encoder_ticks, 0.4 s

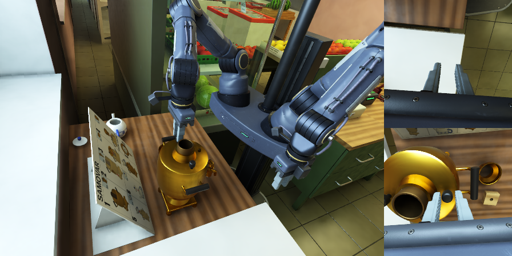R joints -5 53 36 84 -48 69 -110, 493 11 278, 1 3 -100, -22 -98 -4, 24. L joints 9 9 -11 129 -29 39 81, 308 316 243, -1 0 -100, -98 21 1, 24. Torso joints 572. Base. Camera 834 453 752, -53 -59 -61, -80 58 14
1987,2653,2463,3000,1503,2838,794,24,2150,2156,1928,3519,1719,2486,2970,24,572,0,0,2048

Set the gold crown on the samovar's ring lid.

1985,2625,2496,2974,1521,2896,783,24,2150,2156,1928,3519,1719,2486,2970,24,572,0,0,2048
